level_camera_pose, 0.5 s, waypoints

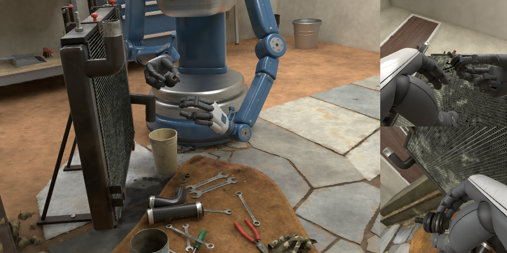R -110 457 1508, 48 26 -84, -86 -5 -51, 44, tips 22 34 177, 34 99 177, 9 98 177, -14 61 79, -31 59 72. L -58 585 1512, -99 -15 8, -7 76 65, 65, tips 21 -23 176, 33 -109 178, 8 -109 178, -14 -57 93, -30 -56 84. Camera 942, -2 40 91, 100 6 0
R473614627548526416414495449044t500500500i500500500m500500500r500500500l500500500 L485646628401485508493576565065t500500500i500500500m500500500r500500500l500500500

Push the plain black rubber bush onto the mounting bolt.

R474614627550523417415494447029t504540487i497477493m500482494r500500499l501500501 L485649628401496512504579561065t500501500l500499499
